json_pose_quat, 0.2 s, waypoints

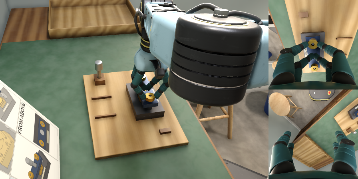R 500 -147 1115, 0 0 -100, 0 100 0, 112, tips 19 -66 131, 19 66 131, -19 66 131, -19 -66 131. L 390 227 885, 0 0 -100, 79 61 0, 20, tips 19 17 130, 19 -19 130, -19 -3 130, -19 6 130. Camera 179 743 1334, 34 -70 -63, -88 -47 4
{"right": {"position": [0.500, -0.147, 1.115], "rotation": [0.001, 0.000, -1.000, 0.000], "gripper": 0.112, "thumb": [0.019, -0.066, 0.131], "index": [0.019, 0.066, 0.131], "middle": [-0.019, 0.066, 0.131], "ring": [-0.019, -0.066, 0.131]}, "left": {"position": [0.390, 0.227, 0.885], "rotation": [0.001, -0.440, -0.898, 0.000], "gripper": 0.020, "thumb": [0.019, 0.017, 0.130], "index": [0.019, -0.019, 0.130], "middle": [-0.019, -0.003, 0.130], "ring": [-0.019, 0.006, 0.130]}}

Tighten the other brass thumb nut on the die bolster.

{"right": {"position": [0.499, -0.147, 1.115], "rotation": [0.001, -0.001, -1.000, 0.000]}, "left": {"position": [0.385, 0.226, 0.886], "rotation": [0.001, -0.538, -0.843, 0.000], "gripper": 0.005, "thumb": [0.019, -0.006, 0.119], "index": [0.019, 0.015, 0.112], "middle": [-0.019, 0.028, 0.107], "ring": [-0.019, -0.025, 0.108]}}
